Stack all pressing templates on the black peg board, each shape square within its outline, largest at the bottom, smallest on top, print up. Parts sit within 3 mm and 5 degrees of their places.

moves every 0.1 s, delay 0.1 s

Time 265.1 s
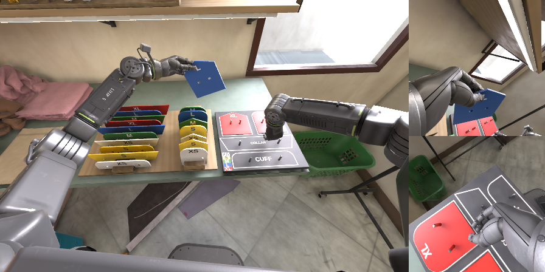C551 R569628362501566575539569439012t512527604i517552605m504552605r489552602l477554591e598554288 L491572384598510484485490402000t513466604i521456606m505456604r492464547l482465543e413584302 E504551

R490472496514490494500t500496500i500503500m500504500r500504500l500504500e507482494 L529499493488506479500
R489482496517488493500t500494501i500505500m500506500r500506500l500506500e508492493 L528501493488506479500
R487487496519487493500t500494500e508498493 L527502492488506480500
R487491496520486493500e508501493 L523502492488506482500
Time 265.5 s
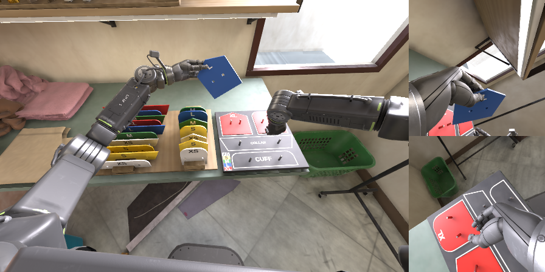C551 R566619362498556583548574452018t512524604i517554605m504555605r489555602l477557591e600550287 L499571383597487478476483404000t512466604i521456606m505456604r492464547l482465543e421589302 E504551

R487492496520486493500 L519502492489505484500
R487493496519486493500 L514502494491504488500
R487492496519486493500 L510501495493502491500
R487492496519487493500 L506500497496501495500t506463477i493521489m499516491
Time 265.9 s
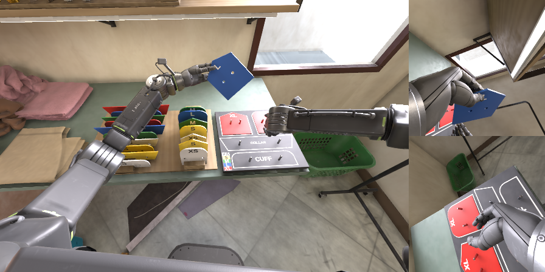C551 R561615362486534593561577481024t512521604i517557606m504558605r489558602l477560591e602551284 L506571380590465475466475409000t512466604i521456606m505456604r492464547l482465543e429595301 E504551

R488491496520487494500
R488491496520487494500
R488491497520486493500
R489490497520486493500 L499499498
